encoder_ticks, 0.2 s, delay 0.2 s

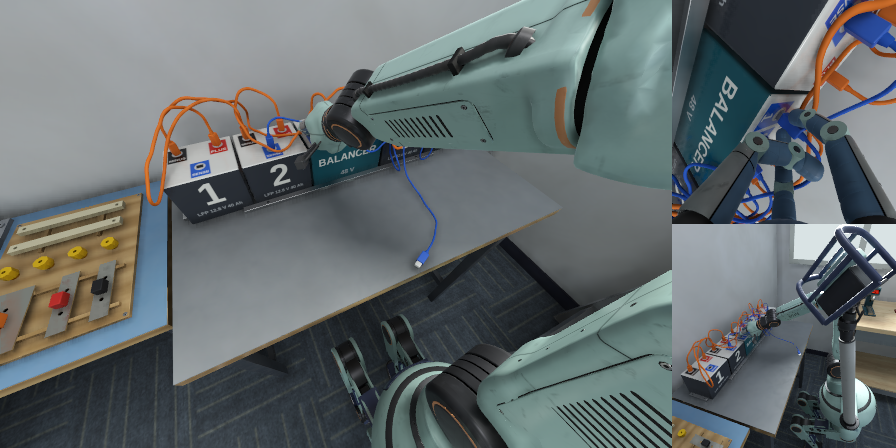R joints -5 -13 118 -39 9 38, 549 22 145, 81 -2 -59, 59 5 81, 23, tips 0 28 102, 13 7 150, -13 7 150. Torso joints 34. Base. Camera 85 180 448, 54 -24 -81, -41 -91 0
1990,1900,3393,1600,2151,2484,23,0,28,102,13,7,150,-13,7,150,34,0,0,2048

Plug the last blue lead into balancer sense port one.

1991,1907,3393,1602,2151,2482,38,0,28,102,26,14,149,-23,13,150,34,0,0,2048
